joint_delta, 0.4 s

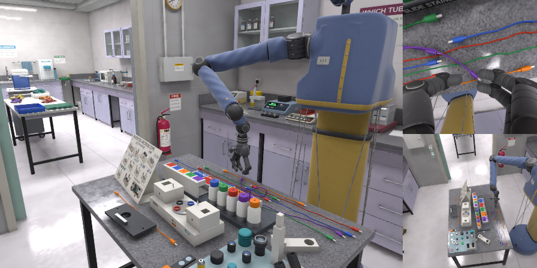R joints 72 60 -118 123 -56 -31 -99, 448 -339 60, 0 0 -100, -41 -91 0, 28, tips 0 -26 159, 15 24 160, -15 24 160. Torso joints 918. Base. Camera 1671 472 690, -71 -65 -27, -67 74 -1

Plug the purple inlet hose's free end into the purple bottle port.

R513500474497520502189501t500500500i500501500m500500499 B500500500
